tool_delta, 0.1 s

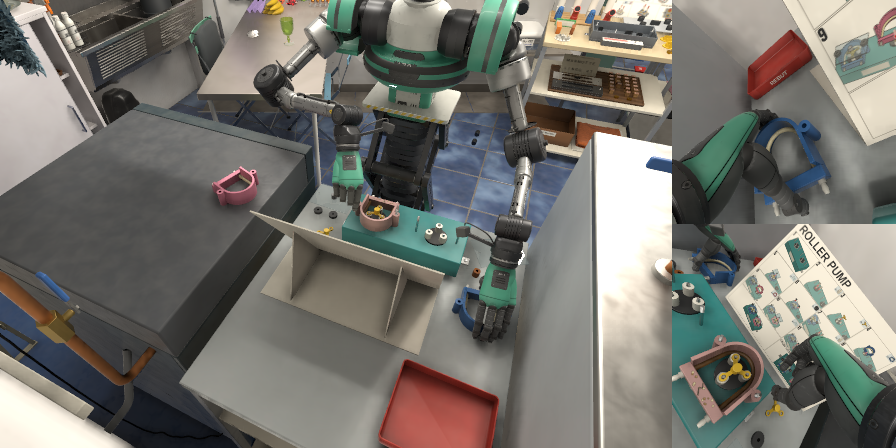R 33 693 724, 0 100 0, 2 0 -100, 14, tips 15 26 124, 15 67 126, 6 44 74, -9 40 66, -21 39 60. L 330 818 464, 0 100 -1, 32 1 95, 96, tips 15 22 117, 21 -115 118, 4 -116 120, -12 -116 116, -28 -113 96. Base. Camera 834, -2 73 68, 100 2 0

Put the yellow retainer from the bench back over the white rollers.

R462493531500500511500t500500500i500500500m500500500r500500500l501500500 L500500500t500500500i500500501m500500500r500500500 B500500500
